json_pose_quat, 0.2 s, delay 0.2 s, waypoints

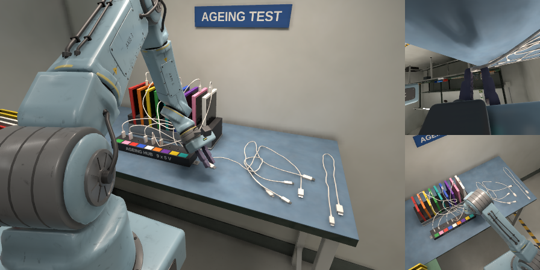R 492 -30 863, -20 -64 -74, 96 -28 -1, 14. Camera -77 -248 1271, 82 34 -45, 38 -92 0
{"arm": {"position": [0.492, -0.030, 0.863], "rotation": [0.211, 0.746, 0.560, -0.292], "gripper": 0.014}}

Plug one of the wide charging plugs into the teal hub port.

{"arm": {"position": [0.478, -0.006, 0.892], "rotation": [0.074, 0.765, 0.625, -0.136], "gripper": 0.000}}
